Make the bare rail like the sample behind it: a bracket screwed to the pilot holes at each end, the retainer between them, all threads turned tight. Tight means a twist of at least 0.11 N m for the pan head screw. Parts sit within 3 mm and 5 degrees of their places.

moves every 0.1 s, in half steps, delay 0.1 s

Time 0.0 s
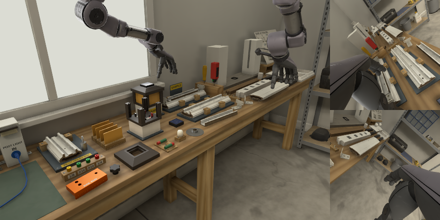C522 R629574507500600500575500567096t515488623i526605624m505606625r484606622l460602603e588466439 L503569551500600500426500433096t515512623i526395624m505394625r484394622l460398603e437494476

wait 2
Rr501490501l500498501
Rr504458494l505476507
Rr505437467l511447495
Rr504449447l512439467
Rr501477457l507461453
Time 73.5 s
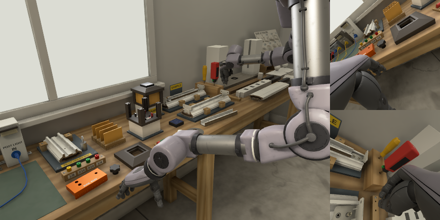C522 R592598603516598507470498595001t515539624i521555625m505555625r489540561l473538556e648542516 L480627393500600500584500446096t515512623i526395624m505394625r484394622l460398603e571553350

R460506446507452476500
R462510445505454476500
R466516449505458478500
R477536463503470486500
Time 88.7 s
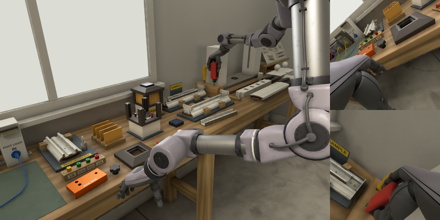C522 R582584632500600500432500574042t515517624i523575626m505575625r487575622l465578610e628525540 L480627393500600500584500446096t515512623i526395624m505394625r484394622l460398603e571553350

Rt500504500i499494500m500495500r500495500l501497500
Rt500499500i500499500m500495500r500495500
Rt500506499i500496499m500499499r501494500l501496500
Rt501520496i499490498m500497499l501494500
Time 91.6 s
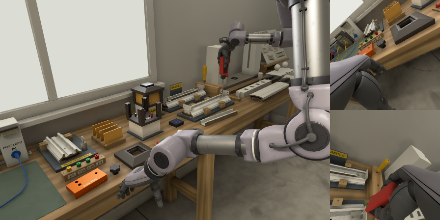C522 R587570594500600499479501598036t515520624i523571625m505572625r487570622l468567610e663526527 L480627393500600500584500446096t515512623i526395624m505394625r484394622l460398603e571553350

R500498502500500498500
hold
hold
hold
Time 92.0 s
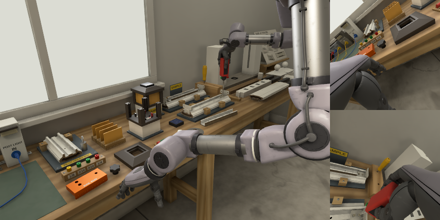C522 R587570595501600499479501598036t515520624i523571625m505572625r487570622l468567610e663526527 L480627393500600500584500446096t515512623i526395624m505394625r484394622l460398603e571553350

R500504500
R500510500
R500514500
R500516500
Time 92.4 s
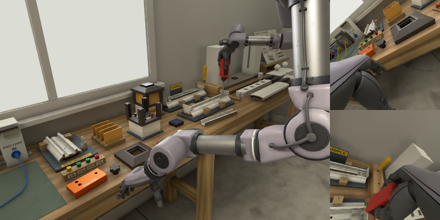C522 R587573594501600499479501598036t515520624i523571625m505572625r487570622l468567610e662528526 L480627393500600500584500446096t515512623i526395624m505394625r484394622l460398603e571553350

R500518502
R500520500
R502518496
R504514494
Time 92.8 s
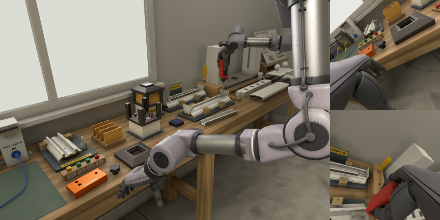C522 R586573595500600500479500598036t515521624i523571625m505572625r487570622l468567610e661530525 L480628394500600500584500446096t515512623i526395624m505394625r484394622l460398603e571552350

R506512494500502500500
hold
R504512496
hold
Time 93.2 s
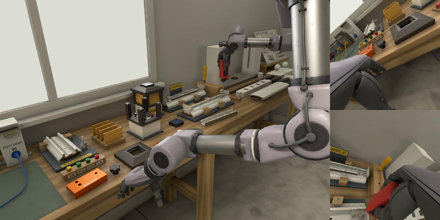C522 R587573595500600500480500598036t515520624i523571625m505572625r487570622l468567610e661530525 L480628394500600500584500446096t515512623i526395624m505394625r484394622l460398603e571553350

R502512498498502500500
hold
hold
hold
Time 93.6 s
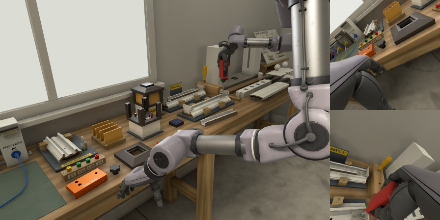C522 R587574595500600500480501598036t515520624i523571625m505572625r487570622l468567610e660530525 L480628394500600500584500446096t515512623i526395624m505394625r484394622l460398603e571553350

R504512496
hold
hold
R504512498
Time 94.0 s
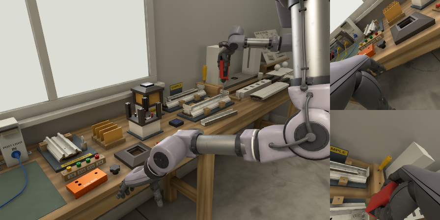C522 R587574595500600500480500598036t515520624i523571625m505572625r487570622l468567610e660530525 L480627393500600500584500446096t515512623i526395624m505394625r484394622l460398603e571553350

R504512498500502500500
R502512496
R502512496
hold
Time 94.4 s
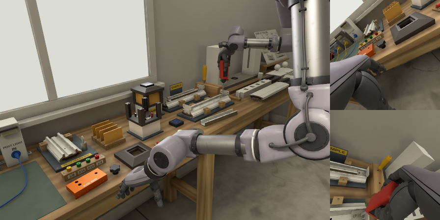C522 R587574595500600500481500598036t515520624i523571625m505572625r487570622l468567610e660531524 L480627393500600500584500446096t515512623i526395624m505394625r484394622l460398603e571553350

R504512498
hold
R502512496m500493499r500494498
hold
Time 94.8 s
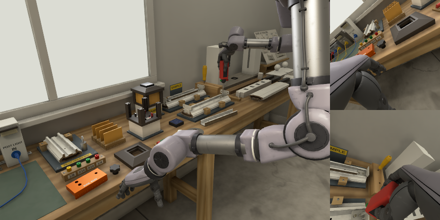C522 R587575595500600500481500598036t515521624i523571625m505572625r487570622l468567610e660531524 L480627394500600500584500446096t515512623i526395624m505394625r484394622l460398603e571553350

hold
R504512498
R504512498500502498500
hold
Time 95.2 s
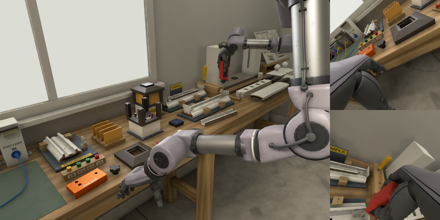C522 R587575595501600500481500598036t515521624i523571625m505572625r487570621l468567610e659532524 L480628394500600500584500446096t515512623i526395624m505394625r484394622l460398603e571553350

hold
R504512496
hold
R502512496498502500500
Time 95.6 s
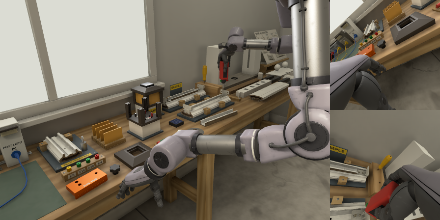C522 R587575595501600500481500598036t514521624i523571625m505572625r487571621l468567610e659532523 L480627394500600500584500446096t515512623i526395624m505394625r484394622l460398603e571553350

hold
Rt507532490m500491498r500494498
R502498498500500500500t513533489i499486496
Rt517534490i499488497r500493498
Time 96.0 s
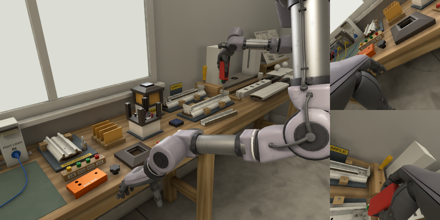C522 R586575595500600499480501598036t505520623i522568625m505573626r487574622l468567610e659532524 L480627393500600500584500446096t515512623i526395624m505394625r484394622l460398603e571553350

R502500500
Rt518534489i499487496m500490497r500493498
hold
R502498500500500500500t519534489r500493498
R502496500500488500500
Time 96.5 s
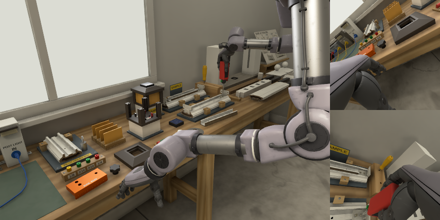C522 R586575595500600500479500598036t507520624i522569625m505573626r487574621l468567610e661531524 L480627393500600500584500446096t515512623i526395624m505394625r484394622l460398603e571553350

R500494498500474500500t519534489i499486496r500494499
R500490498500470500500
R498488498500470500500
R496484498500470500500t512532489i498482495r500495499
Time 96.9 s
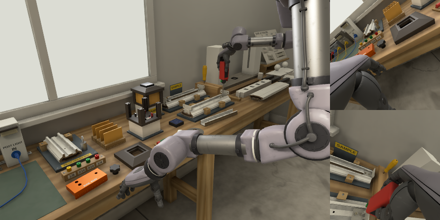C522 R587575594501600499457501590036t517521624i523572626m505573626r487571621l468567610e668522528 L481627393500600500584500446096t515512623i526395624m505394625r484394622l460398603e571553350

R496482498500474500500
R496478500500484500500t499531489r500497500
R496476502500492502500
R502486504
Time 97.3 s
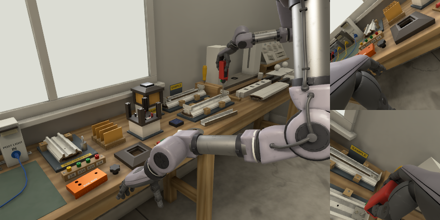C522 R586571594500600500444500583036t518522624i523573626m505573626r487570621l468567610e671512533 L480627393500600500584500446096t515512623i526395624m505394625r484394622l460398603e571552350

R504494500t501531490r500496499
R500496500500500500500
R500496500t504531490
hold
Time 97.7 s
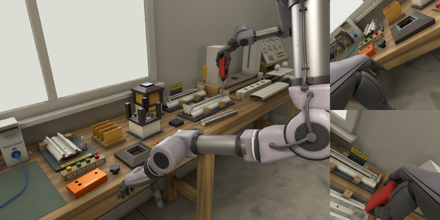C522 R586571594500600500444500583036t517522624i523573626m505573626r487570621l468567610e672509534 L480627393500600500584500446096t515512623i526395624m505394625r484394622l460398603e571553350

hold
R496498498500514498500
R494496494502528498500t504531489
R490494490502536500500
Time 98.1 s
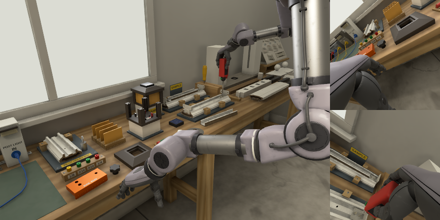C522 R586570593501600500452500588036t519522624i523573626m505573626r487570621l468567610e670516531 L481628393500600500584500446096t515512623i526395624m505394625r484394622l460398603e571553350

R492494492502538500500
R490494494502536500500
R490494492502530500500
R494496494502518498500
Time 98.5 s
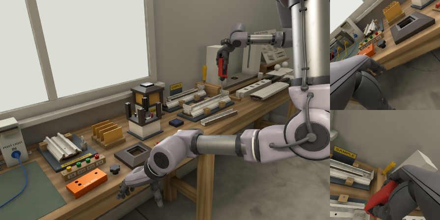C522 R584570592501600501473499596036t520522624i523573626m505572626r487569621l468567610e661530525 L480627393500600500584500446096t515512623i526395624m505394625r484394622l460398603e571553350

hold
R502498502500502500500
Rt503531489r500496499
hold
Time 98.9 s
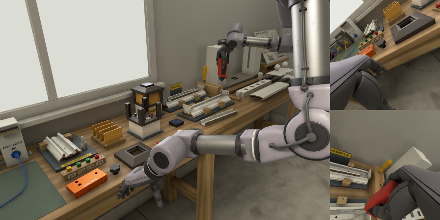C522 R584569591501600502479499598036t520522624i523573626m505572626r487569621l468567610e659532524 L481627393500600500584500446096t515512623i526395624m505394625r484394622l460398603e571553350

hold
R500500500
R500502502
R500502502
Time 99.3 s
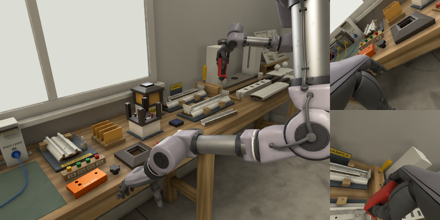C522 R584570591501600502479499598035t521522624i523573626m505572626r487568621l468567610e659532524 L480627393500600500584500446096t515512623i526395624m505394625r484394622l460398603e571553350

R500502502
hold
hold
hold
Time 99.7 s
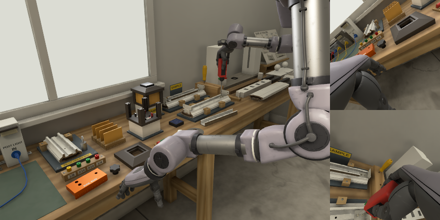C522 R584570591501600502479499598035t521522624i523573626m505572626r487568621l468567610e659532523 L480627393500600500584500446096t515512623i526395624m505394625r484394622l460398603e571553350

R500500500
R500506500
R500512500
R498516500
R498518500
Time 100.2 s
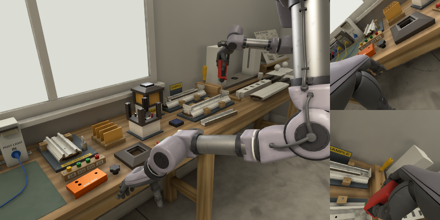C522 R584572592501600502479498598035t522522624i523573626m505572625r487568621l468567610e658534522 L480627393500600500584500446096t515512623i526395624m505394625r484394622l460398603e571553350

R500520500
hold
R506516494
R506514494t501530490i498479494m500491497
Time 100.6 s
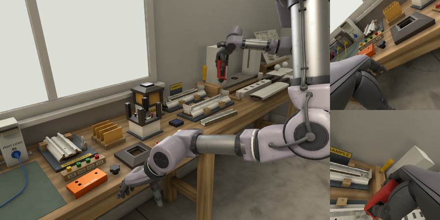C522 R583573592501600502479498598035t522522624i523574626m505572625r487568621l468567610e657534522 L480628394500600500584500446096t515512623i526395624m505394625r484394622l460398603e571553350

R506512496500502498500
R504512496
hold
hold
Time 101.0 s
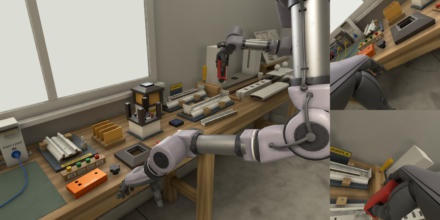C522 R584573592501600503479498598035t522522624i523573626m505572625r487568621l468567610e657535521 L480628394500600500584500446096t515512623i526395624m505394625r484394622l460398603e571553350

R504512498
R504512498498502500500
hold
hold
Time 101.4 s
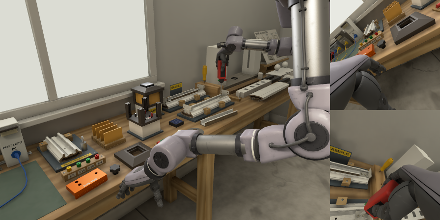C522 R584573592501600502480498598035t522522624i523573626m505572625r487568621l468567610e657535521 L480628394500600500584500446096t515512623i526395624m505394625r484394622l460398603e571553350

R502512496
hold
hold
R504512496
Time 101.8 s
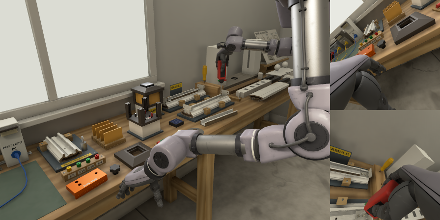C522 R584574592501600502480498598035t522522624i523573626m505572625r487568621l468567610e657535521 L480627394500600500584500446096t515512623i526395624m505394625r484394622l460398603e571553350

hold
hold
R504512498500502500500t500530491
hold
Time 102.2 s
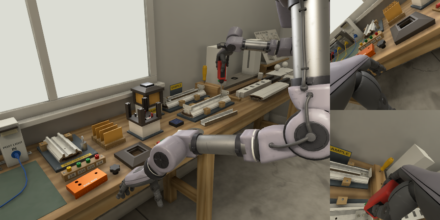C522 R584574592501600503481498598035t522522624i523573626m505572625r487568621l468567610e657535521 L480627394500600500584500446096t515512623i526395624m505394625r484394622l460398603e571553350

R502512496
R502512496
hold
hold
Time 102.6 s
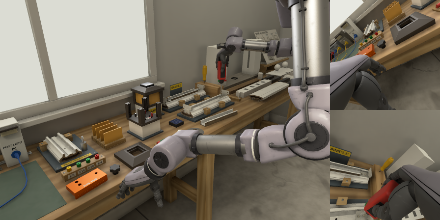C522 R584574592501600502481498598035t522522624i523573626m505572625r487568621l468567610e657536520 L480627394500600500584500446096t515512623i526395624m505394625r484394622l460398603e571553350

R504512498
hold
R504512496500502498500
hold
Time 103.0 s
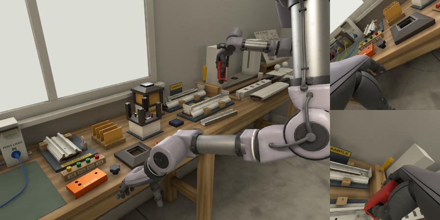C522 R584575592501600502481498598035t522522624i523573626m505572625r487568621l468567610e656536520 L480627394500600500584500446096t515512623i526395624m505394625r484394622l460398603e571553350

R502512496
hold
hold
R504512498
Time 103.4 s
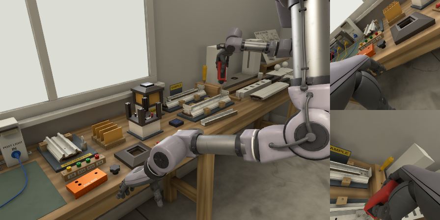C522 R584575592501600502481498598035t522522624i523573626m505572625r487568621l468567610e656537520 L480627394500600500584500446096t515512623i526395624m505394625r484394622l460398603e571553350

hold
R504512498498502500500
hold
R504512498
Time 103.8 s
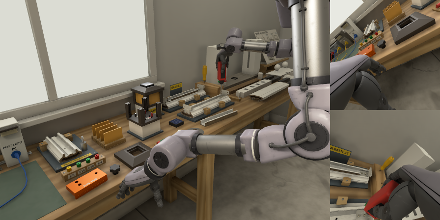C522 R584575592501600502482498598036t520521624i523572625m505572625r487569621l468567610e656536520 L480627394500600500584500446096t515512623i526395624m505394625r484394622l460398603e571553350

hold
R504512496
Rt506531490i498482495m500491497
R502498498500500500500t509532489
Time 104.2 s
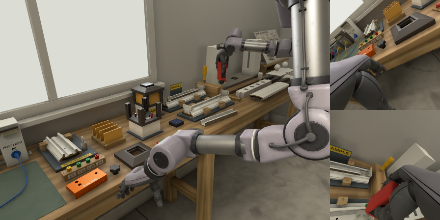C522 R583575592501600502481498598036t514521624i523571625m505573625r487572621l468567610e656536520 L480627393500600500584500446096t515512623i526395624m505394625r484394622l460398603e571553350

R502498500
Rt514533489i498484496r500493498
hold
Rt515533489r500493498
R502500500500500500500
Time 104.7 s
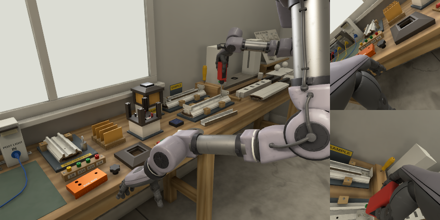C522 R583575592501600501479499598036t514521624i523571625m505574625r487572621l468567610e657536521 L480627393500600500584500446096t515512623i526395624m505394625r484394622l460398603e571553350

R500496500500486500500t516533489r500494498
R500494500502472500500
R500492498502468500500
R498488498500470502500i498481495r500496499
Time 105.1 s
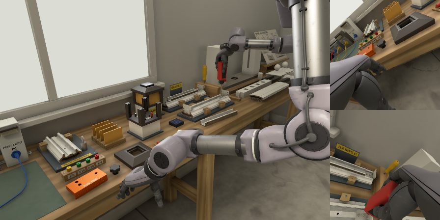C522 R584575591501600502458499591036t523522624i523573626m505572625r487569620l468567610e663529524 L481627393500600500584500446096t515512623i526395624m505394625r484394622l460398603e571553350

R496484498500472502500
R496482500502476502500t505530489i498479494
R496478502502484502500t493530489i498479494r500499501
R500480502500492500500
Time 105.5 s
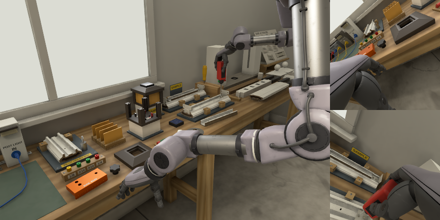C522 R583572591499600503445497583034t527523624i523574626m505571625r487567620l468567610e669519529 L480627393500600500584500446096t515512623i526395624m505394625r484394622l460398603e571553350

R502490500
R502494500498498500500t499531489i498481494r500496499
R500496500t503531489i498481495
hold
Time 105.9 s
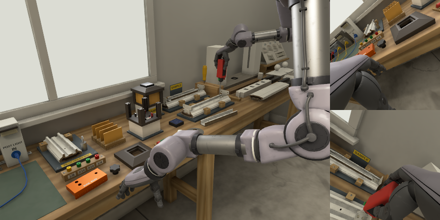C522 R583571591500600502443498582036t519521624i523572625m505572625r487569621l468567610e670516531 L480627393500600500584500446096t515512623i526395624m505394625r484394622l460398603e571553350

Rt505532489i498482495
hold
R494496496502502498500
R479490483504504496500
